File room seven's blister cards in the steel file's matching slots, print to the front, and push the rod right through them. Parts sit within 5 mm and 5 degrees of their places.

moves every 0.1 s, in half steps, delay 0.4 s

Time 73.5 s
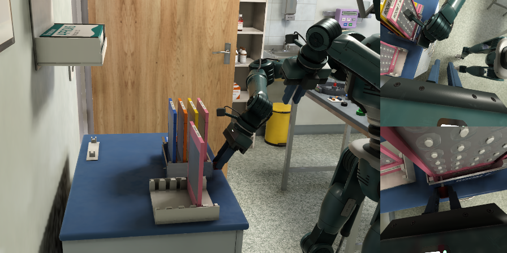C520 R524637532448585493484499599022e566579609 L568576510486586549597501525019e632562447

R500498500500500500500
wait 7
R500498500500500500518
R500500500
hold
hold
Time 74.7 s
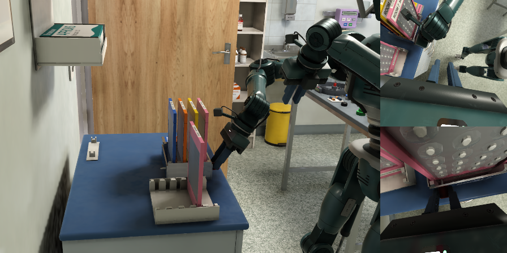C520 R523637532448585493484499599022e566579609 L568576510486586549597501525019e632562447

hold
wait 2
R506490502
R513472502500500503500
R525454506
R535446510
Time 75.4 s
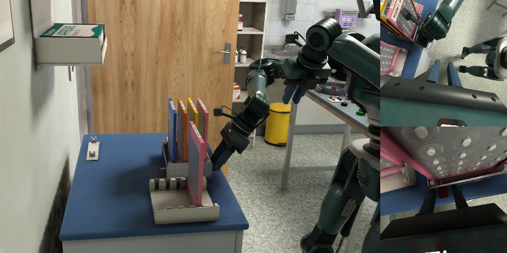C520 R523636532448585493484499599040e566579609 L568576510486586549597501525019e632562447

R541444522
R548444536
R553444547
R555444551
R551448549
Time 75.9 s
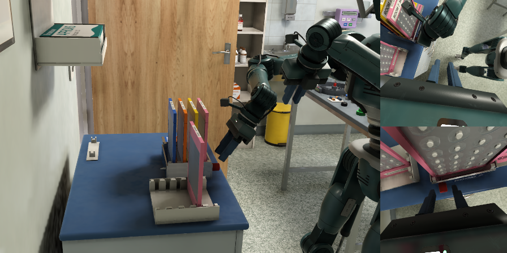C520 R529626533447584492484499599040e564574613 L568576510486586549597501525019e632562447

R545454544501502498500
R536464535
R526474526
R514486515
hold
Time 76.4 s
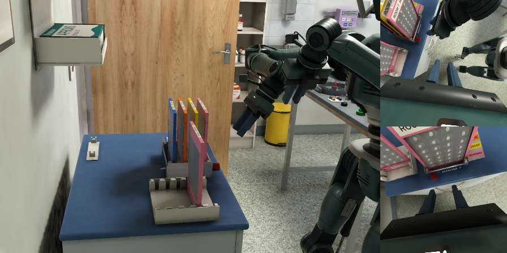C520 R543611546447584492484499599040e563568625 L568576510486586549597501525019e632562447

hold
hold
R500500500
hold
hold
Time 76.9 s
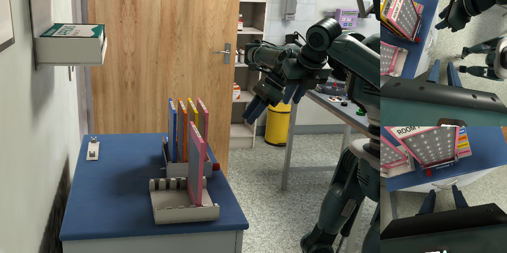C520 R548606551447585493485499599040e563566628 L568576510486586549597501525019e632562447

hold
hold
hold
hold
hold
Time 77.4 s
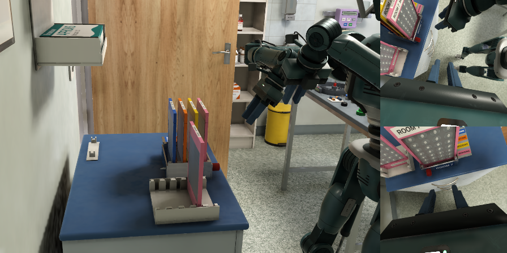C520 R548606551447585493485499599040e563566628 L568576510486586549597501525019e632562447

hold
hold
hold
hold
hold
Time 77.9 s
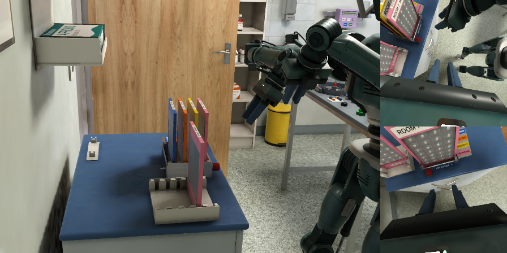C520 R548606551447585493485499599040e563566628 L568576510486586549597501525019e632562447

done
